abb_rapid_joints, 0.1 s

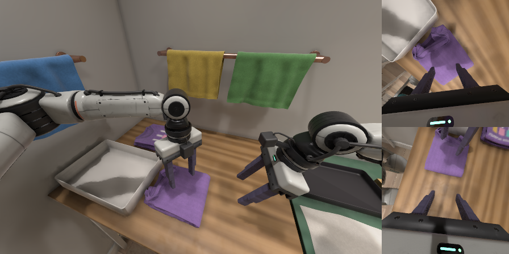R joints 103 52 -99 122 -78 64 -19, 395 -102 882, 6 38 -92, 100 -7 4, 69. L joints 98 31 -93 105 102 -88 -58, 405 89 872, -8 -3 -100, 74 -67 -3, 68. Torso joints 271. Base. Head 10 35. Camera 157 15 1258, 81 14 -57, 18 -98 0
T_ROB_R: MoveAbsJ [102.6,51.9,-99.5,121.8,-78.4,64.2,-18.9], vmax, fine, tool0;
T_ROB_R: g_MoveTo 68.5;
T_ROB_L: MoveAbsJ [98.0,30.5,-93.4,105.1,101.6,-88.2,-57.8], vmax, fine, tool0;
T_ROB_L: g_MoveTo 68.3;
Set_torso [271.4];
Set_base [0.0,0.0,0.0];
Set_head [10.1,35.0];

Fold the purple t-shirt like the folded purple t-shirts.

T_ROB_R: MoveAbsJ [100.9,47.6,-99.4,121.4,-80.8,61.0,-13.1], vmax, fine, tool0;
T_ROB_L: MoveAbsJ [98.3,33.5,-93.9,107.5,100.7,-86.4,-50.9], vmax, fine, tool0;
T_ROB_L: g_MoveTo 71.3;
Set_head [10.3,35.0];
